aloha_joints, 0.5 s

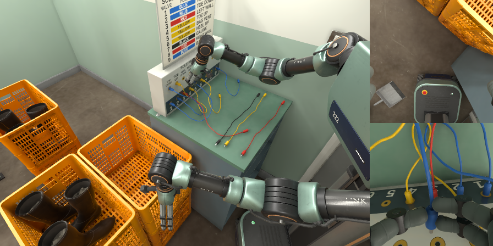R joints 26 42 86 31 -99 -57, 553 -529 174, 22 -18 -96, 62 78 0, 5, tips 0 -12 130, 12 9 131, -12 11 132. L joints 43 -17 55 -13 -100 100, 616 83 86, 0 0 -100, 0 -100 0, 126, tips 0 75 145, 12 -74 147, -12 -74 147. Torso joints 811. Base. Camera 528 387 823, 6 -69 -72, -100 -7 -2
[0.757, -0.297, 0.965, -0.218, -1.739, 1.742, 1.00, 0.000, 0.075, 0.145, 0.012, -0.074, 0.147, -0.012, -0.074, 0.147, 0.447, 0.737, 1.507, 0.549, -1.731, -0.990, 0.04, 0.000, -0.012, 0.130, 0.012, 0.009, 0.131, -0.012, 0.011, 0.132, 0.811, 0.000, 0.000, 0.000]

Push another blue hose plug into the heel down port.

[0.757, -0.297, 0.965, -0.218, -1.739, 1.742, 1.00, 0.000, 0.075, 0.145, 0.012, -0.074, 0.147, -0.012, -0.074, 0.147, 0.487, 0.725, 1.437, 0.546, -1.690, -1.110, 0.00, 0.000, 0.003, 0.120, 0.012, -0.004, 0.123, -0.012, -0.004, 0.124, 0.811, 0.000, 0.000, 0.000]
